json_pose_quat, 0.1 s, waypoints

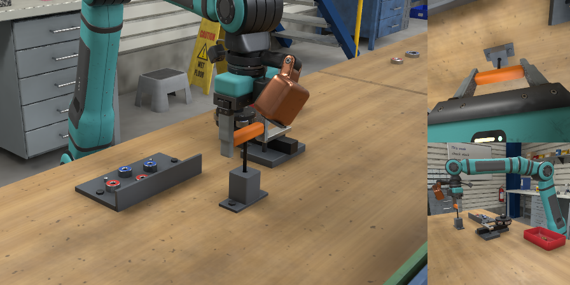R 792 -179 112, 0 0 -100, -4 100 0, 83. Camera 1378 -882 483, -63 68 -38, 73 69 1
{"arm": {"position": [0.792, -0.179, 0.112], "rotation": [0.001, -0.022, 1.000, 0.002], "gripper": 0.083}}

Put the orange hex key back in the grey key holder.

{"arm": {"position": [0.791, -0.179, 0.112], "rotation": [0.002, -0.014, 1.000, 0.001], "gripper": 0.103}}
